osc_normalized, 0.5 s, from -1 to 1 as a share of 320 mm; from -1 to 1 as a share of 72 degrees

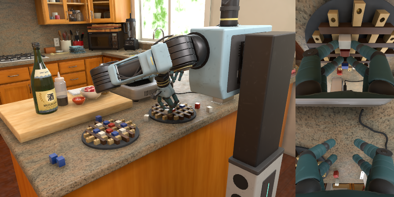R 534 -235 120, -1 0 -100, 3 -100 0, 34, tips 19 -25 131, 19 25 131, -19 25 131, -19 -25 131. L 336 5 52, 1 -33 -95, 100 3 0, 18, tips 18 17 131, 19 -17 131, -19 -10 129, -19 12 129. Base. Camera -426 784 469, 73 -61 -32, -65 -76 -2

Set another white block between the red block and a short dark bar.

[0.000, 0.000, 0.000, 0.000, 0.000, 0.000, 0.38, 0.000, 0.000, 0.000, 0.000, 0.000, 0.000, 0.000, 0.000, 0.000, 0.000, 0.000, 0.000, 0.001, 0.002, -0.002, 0.000, 0.000, 0.000, 0.94, 0.000, 0.010, 0.002, 0.000, -0.023, 0.008, 0.000, 0.000, 0.000, 0.000, 0.000, 0.000, 0.000, 0.000, 0.000]
